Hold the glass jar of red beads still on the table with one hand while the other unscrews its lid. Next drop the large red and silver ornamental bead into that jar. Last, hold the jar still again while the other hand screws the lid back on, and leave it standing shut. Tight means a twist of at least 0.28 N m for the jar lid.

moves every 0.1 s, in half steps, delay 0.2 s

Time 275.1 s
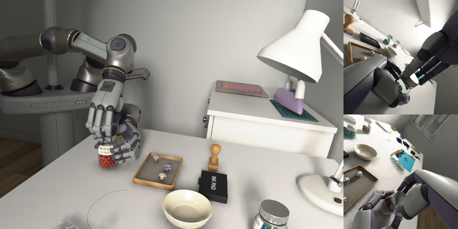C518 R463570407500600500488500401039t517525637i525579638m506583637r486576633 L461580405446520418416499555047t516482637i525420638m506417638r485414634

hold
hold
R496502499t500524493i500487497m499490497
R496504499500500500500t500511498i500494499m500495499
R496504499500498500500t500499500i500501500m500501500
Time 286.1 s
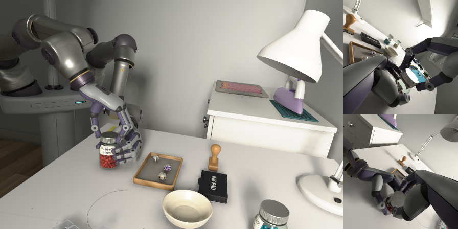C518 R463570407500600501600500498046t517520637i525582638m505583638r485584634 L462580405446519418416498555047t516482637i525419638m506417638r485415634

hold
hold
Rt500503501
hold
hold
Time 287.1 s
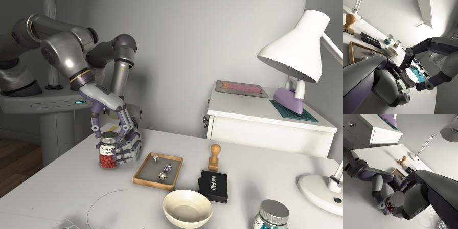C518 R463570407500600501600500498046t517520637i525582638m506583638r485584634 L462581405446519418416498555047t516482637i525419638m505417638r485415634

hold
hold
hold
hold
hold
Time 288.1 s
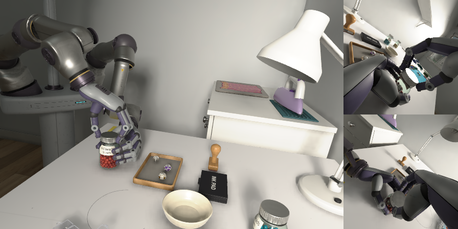C518 R462570407500600501600500498046t516521636i525583638m506583638r485583634 L462580405446519418416498555047t516482637i525419638m505418638r485415634

Rm500498500
Rt501509499i500495499m500497499r500496500
Rt502524495i499487498m500494498r500498500
Rt503535489i498480495m500489496
Rt503534489m500488496
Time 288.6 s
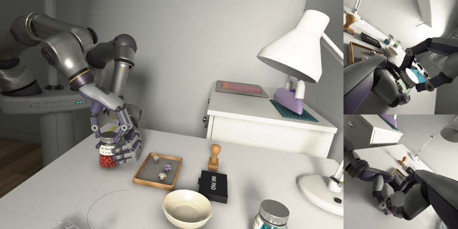C518 R462570407500600501600500498041t517524637i525581638m505582638r486578634 L462581405446519418416498555047t516482637i525419638m506418638r485415634

R500498498498508502500t503534489i498478495m500485496r500497500
R500498498498522502500
R500500498500540500500
R498500498500552500500t502530491i499481495m500487496
R498500498498554502500t501524494i499485497m500489497
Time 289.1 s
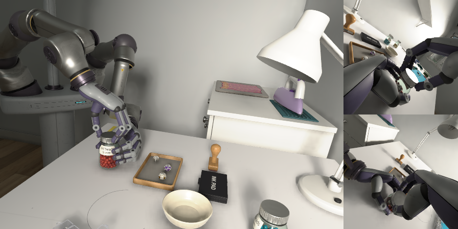C518 R462570407500600500598500482040t517524637i525580638m505582638r486575634 L462580405446519418416498555047t517482637i525419638m506418638r485415634

R498502498498552502500t502526493i499484496
R498502498498550500500t502531490i498481495m500487496
R500500500500550500500t503535488i498479494m500486495 L502502502
R500500498500552500500
R499500496498550502500
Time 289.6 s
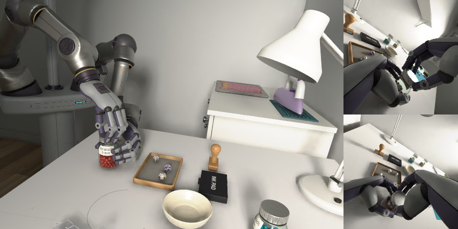C518 R462570408500600501576500436040t516524637i525580638m505582638r486575634 L461580405446520418416498555047t516482637i525419638m505418638r485415634

R498500498498548502500
R498500498500540500500t502527492i499483496m500488496
R500500498500532500500
R498498498500530500500t502525493i499484496
R500500498500530500500t502524494m500489497
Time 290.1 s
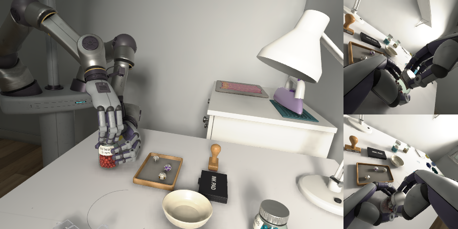C518 R463571407500600500547500412040t516524637i525580638m505582638r486575634 L461580405446520418416499555047t516482637i525419638m506418638r485415634

R500500498498530502500t502527492i499483496m500488496
R500498500498530502500t503531490i499481495m500487496
R500500500500530500500t503535489i498479495m500486496 Lt501463490i499520495m500514495r500506499
R500500500500530500500t504534489
R500500500500530502500m500485495
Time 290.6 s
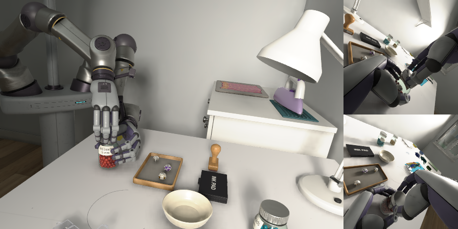C518 R463571407500600500521500402040t514524636i525580638m506582638r486575634 L461580405446520418417499555047t516482637i525419638m506418638r485415634

R498500500500530502500t507534489
R498500500500526500500
R498500502500522500500
R498500502500514502500t510534489
hold
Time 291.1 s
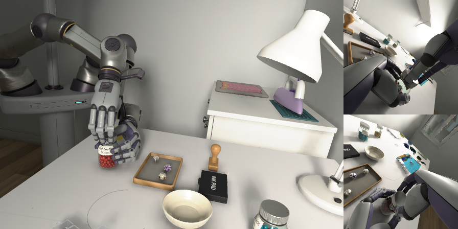C518 R463571407500600500499500400040t511525636i525579638m505583639r486575634 L461580405445520419417499555047t516482637i525420638m505418638r485415634

hold
hold
hold
Rt511534489
hold
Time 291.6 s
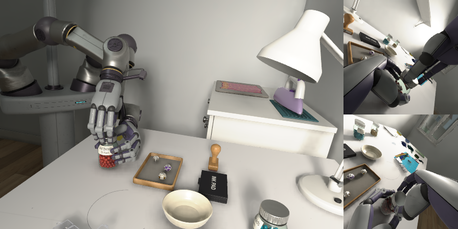C518 R463571407500600500498500400040t512525636i525580638m505582639r486575634 L461580405445520419417499556047t516482637i525420638m505418638r485415634

hold
R498498498500516500500
R498498500500526500500
R498500502500520500500t511534488 Lt503463490i499519495r499506499
hold
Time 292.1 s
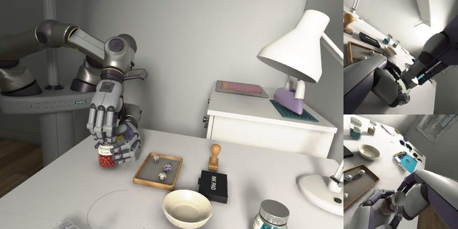C518 R463571407500600500488500401040t513525636i525579638m505582638r486575634 L461580405445520419417499556047t516482637i525420638m506418638r485415634

hold
Rt512534489i498479494
hold
hold
hold
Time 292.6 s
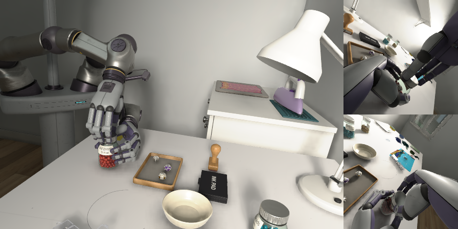C518 R463571407500600499487499401040t514525636i525579638m505582638r486575634 L461580405445520419417499556047t516482637i525420638m506418638r485415634

Li499519495r499506499
Li499519495r499506499
Li499519495r499506499
Li499519495r499506499
Rt512534488m499484494 Li499519495r499506499
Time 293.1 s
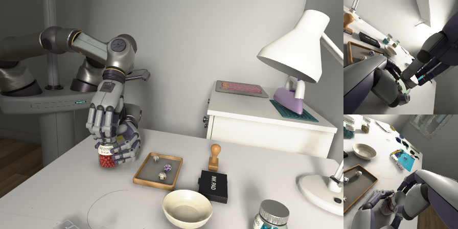C518 R463571407500600499487499401040t514525636i525579638m505582638r486575634 L461580405445520419417499556047t516482637i525420638m505418638r485415634

Lt504463490i499519495r499506499
Li499519495r499506499
Li499519495r499506499
Li499519495r499506499
Li499519495r499506499
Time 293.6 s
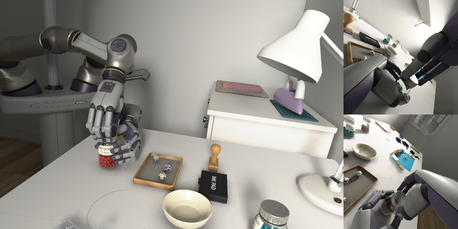C518 R463571407500600500487500401039t516525636i525579638m506582638r486575634 L461580405445520419417499556047t516482637i525420638m505418638r485415634

Li499519495r499506499
Li499519495r499505499
Li499519495r499505499
Li499519495r499505499
Li499519495r499505499
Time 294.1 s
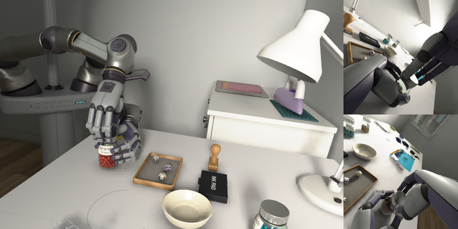C518 R463571407500600500487500401039t516525636i525579638m506582638r486575634 L461580405445520419417499556047t516482637i525420638m505418638r485415634

Li499519495r499505499
Li499519495r499505499
Li499519495r499505499
Li499519495r499505499
Li499519495r499505499
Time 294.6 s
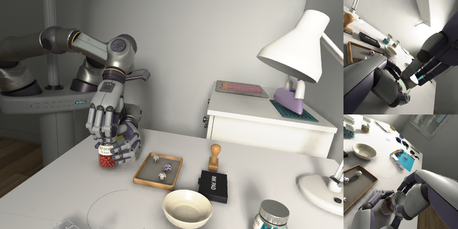C518 R463571407500600500487500401039t516525636i525579638m506582638r486575634 L461580405445520419417499556047t516482637i525420638m506418638r485415633

Li499519495r499505499
Li499519495r499505499
Li499519495r499505499
R500500500500500500500 Li499519495r499505499
Li499519495r499505499
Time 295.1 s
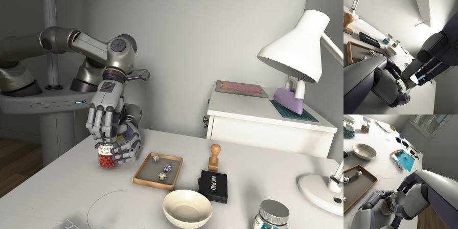C518 R463571407500600500487500401039t516525636i525579638m505582638r486575634 L461580405445520419417499556047t516482637i525420638m506418638r485415633

Li499519495r499505499
Li499519495r499505500
R500500500500500500500 Li499519495r499505500
Li499519495r499505499
Rt509534489 Li499520495r499506499
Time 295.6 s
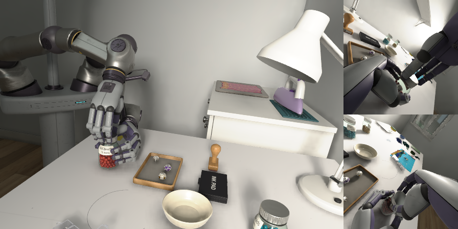C518 R463571407500600500488500401039t517525636i525579638m506582638r486575634 L461580405445520419417499556047t517482637i525419638m505418638r485415634

Li499520495r499506499
Rt508532490i498480494m499486495 Li499520495r499505499
R498498502500504500500t504516497i499490498m500493498 Li499520495r499505499
R496498501500506500500t501500500i500501500m500501500 Li499520495r499505499
R496498501502506500500t500499500r500501500 Li499520495r499505499
